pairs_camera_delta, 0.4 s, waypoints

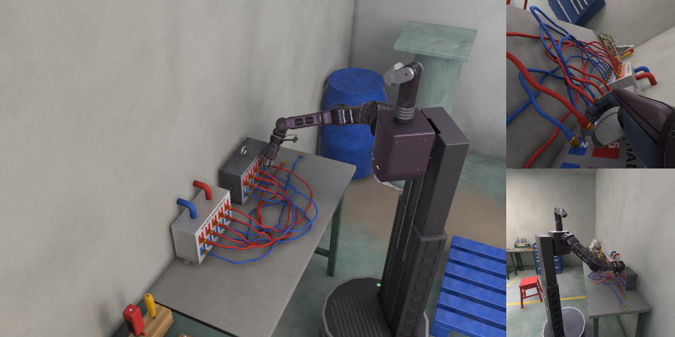R 76 -13 2261, -20 71 67, -37 58 -72, 12, tips 11 25 104, 20 49 105, 5 51 105, -8 36 47, -18 35 43. Base. Camera 1508, -3 -78 -62

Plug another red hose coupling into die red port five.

position x=-3 y=-2 z=+1 rotation rx=+0.1 ry=+0.2 rz=+0.3 grip=-12 thumb thumb_x=+3 thumb_y=+22 thumb_z=-8 index index_x=-2 index_y=-10 index_z=-4 middle middle_x=-1 middle_y=-11 middle_z=-5 ring ring_x=+0 ring_y=-1 ring_z=+1 little little_x=+0 little_y=-1 little_z=+1 | base forward=+0 left=+0 turn_left=+0.0
